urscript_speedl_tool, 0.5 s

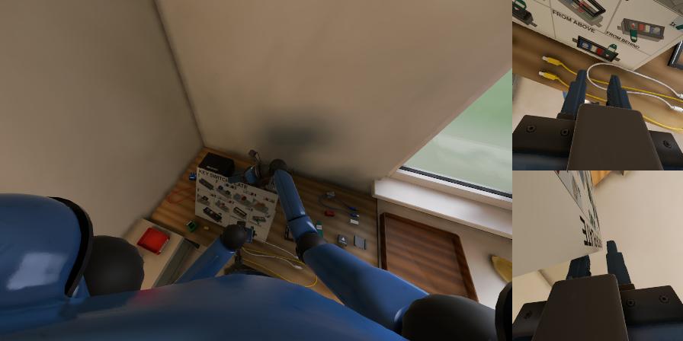R -107 663 436, -89 46 7, -32 -49 -81, 25. L -56 757 220, 5 94 34, 99 0 -15, 30. Base. Camera 934, 0 81 59, 100 0 0

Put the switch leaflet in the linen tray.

speedl(in_tool([0.000, 0.000, 0.000, 0.00, 0.00, 0.00]), a=5) # right
rq_move(253) # right
speedl(in_tool([0.000, 0.000, 0.000, 0.00, 0.00, 0.00]), a=5) # left
rq_move(173) # left
set_base([0.000, 0.000, 0.000])
